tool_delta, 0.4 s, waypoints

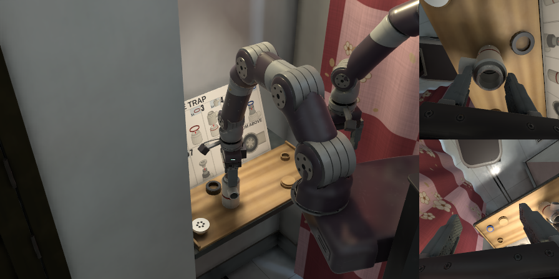R 322 849 1073, 0 100 0, -98 0 -21, 94. L 41 1053 1189, 0 100 1, -13 -1 99, 54. Base. Camera 1182, -2 61 80, 100 2 0

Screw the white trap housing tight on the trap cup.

R500500500 L500500500500501389500 B500500500
